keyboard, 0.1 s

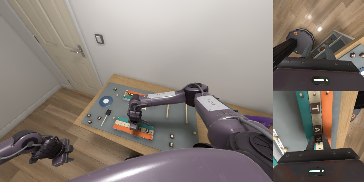R -5 707 246, 1 100 0, -28 0 -96, 25. L -383 666 70, -1 100 -1, -35 1 94, 47. Base. Head -14 50. Camera 1576, 0 77 64, 100 0 0

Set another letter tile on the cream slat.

R> d1 f3 x25
